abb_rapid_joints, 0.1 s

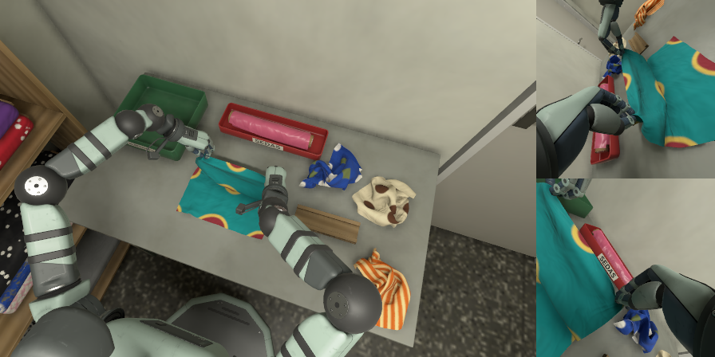R joints 135 20 48 109 37 18 -19, 573 -62 112, 26 6 -96, 93 24 27, 0, tips 11 37 105, 15 44 106, 3 42 106, -10 39 102. L joints 122 34 54 74 36 -46 -100, 585 166 114, 2 -3 -100, -31 95 -3, 0, tips 13 -37 102, 18 -49 105, 3 -47 104, -11 -44 102. Torso joints 592. Base. Camera 220 -182 957, 39 15 -91, 34 -94 -1
T_ROB_R: MoveAbsJ [134.6,20.5,48.3,109.2,37.2,18.2,-19.2], vmax, fine, tool0;
T_ROB_R: g_MoveTo 0.0;
T_ROB_R: Set_thumb [11.2,36.8,104.6];
T_ROB_R: Set_index [15.0,43.5,105.6];
T_ROB_R: Set_middle [3.2,42.3,105.6];
T_ROB_R: Set_ring [-10.2,38.7,102.5];
T_ROB_L: MoveAbsJ [122.1,34.3,54.0,73.7,36.4,-46.1,-100.1], vmax, fine, tool0;
T_ROB_L: g_MoveTo 0.0;
T_ROB_L: Set_thumb [13.0,-37.3,102.5];
T_ROB_L: Set_index [17.7,-48.7,105.0];
T_ROB_L: Set_middle [2.9,-47.5,104.1];
T_ROB_L: Set_ring [-10.6,-44.3,102.4];
Set_torso [591.7];
Set_base [0.0,0.0,0.0];

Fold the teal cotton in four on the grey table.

T_ROB_R: MoveAbsJ [134.5,20.9,47.8,114.5,37.5,23.1,-16.4], vmax, fine, tool0;
T_ROB_R: Set_thumb [14.1,55.3,96.6];
T_ROB_R: Set_index [16.1,31.8,100.8];
T_ROB_R: Set_middle [4.1,36.1,102.1];
T_ROB_R: Set_ring [-10.2,38.6,102.5];
T_ROB_L: MoveAbsJ [122.4,38.3,54.3,81.0,35.9,-41.6,-99.3], vmax, fine, tool0;
T_ROB_L: Set_thumb [13.7,-45.0,99.4];
T_ROB_L: Set_index [17.1,-40.9,102.0];
T_ROB_L: Set_middle [3.2,-46.9,104.1];
T_ROB_L: Set_ring [-10.6,-44.6,102.4];
Set_base [0.0,0.1,0.0];
